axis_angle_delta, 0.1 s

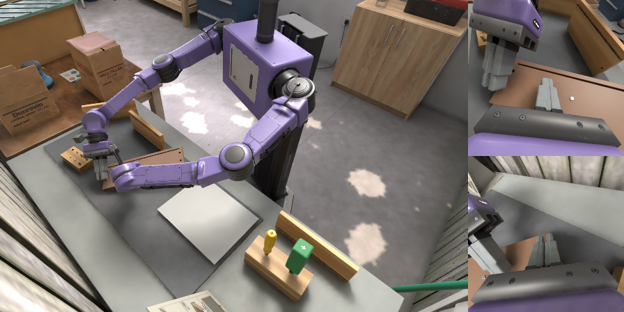R 706 12 815, 23 77 -60, 88 -42 -20, 6. L 613 20 824, -7 -77 -63, -100 8 0, 0. Base. Camera 614 773 1624, -35 -58 -74, -87 48 4

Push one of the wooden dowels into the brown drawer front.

right position: 0.1 -0.1 -0.6; rotation: -0.95 0.14 0.29 0.7; gripper: 0.0
left position: 0.1 0.0 -0.8; rotation: 0.99 0.10 -0.03 0.7
base: 0.0 0.0 0.0
